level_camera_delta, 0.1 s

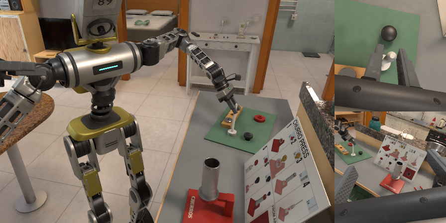R -334 224 619, 97 11 22, 25 -43 -87, 110. L 329 585 1064, 53 78 -33, -53 0 -85, 22. Base. Camera 737, 0 49 87, 100 0 0

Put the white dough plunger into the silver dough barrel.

R500500500 L500500500500500500478 B500500500
